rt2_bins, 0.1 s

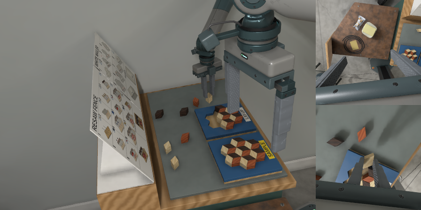R 331 -555 102, 0 0 -100, -100 -4 0, 26. L 646 197 550, 0 0 -100, 0 -100 0, 128. Base. Camera 965 610 955, -26 -79 -56, -91 39 -13

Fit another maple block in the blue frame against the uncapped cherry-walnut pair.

0 129 137 126 128 128 137 227 128 128 128 128 128 128 0 128 128 128
